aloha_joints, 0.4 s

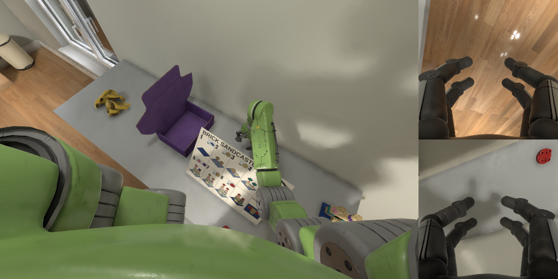R joints -13 5 17 83 131 133 97, 491 -105 131, 1 0 -100, 68 73 0, 38, tips 19 -27 146, 18 27 147, -18 27 147, -18 -26 146. L joints 98 -30 57 91 109 160 11, 38 507 220, 0 0 -100, -100 0 0, 46, tips 18 31 147, 18 -31 147, -18 -31 147, -18 31 147. Torso joints 838. Base. Camera 95 15 885, 45 8 -89, 17 -98 0
[1.713, -0.529, 0.993, 1.581, 1.901, 2.801, 0.187, 0.36, 0.018, 0.031, 0.147, 0.018, -0.031, 0.147, -0.018, -0.031, 0.147, -0.018, 0.031, 0.147, -0.220, 0.095, 0.299, 1.448, 2.286, 2.317, 1.690, 0.30, 0.019, -0.027, 0.146, 0.018, 0.027, 0.147, -0.018, 0.027, 0.147, -0.018, -0.026, 0.146, 0.838, 0.000, 0.000, 0.000]

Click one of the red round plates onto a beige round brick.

[1.711, -0.547, 1.039, 1.560, 1.880, 2.824, 0.167, 0.36, 0.018, 0.030, 0.146, 0.018, -0.031, 0.147, -0.018, -0.031, 0.147, -0.018, 0.031, 0.147, -0.259, 0.216, 0.260, 1.364, 2.292, 2.360, 1.710, 0.30, 0.019, -0.027, 0.146, 0.018, 0.027, 0.147, -0.018, 0.027, 0.147, -0.018, -0.027, 0.146, 0.832, 0.000, 0.000, 0.000]
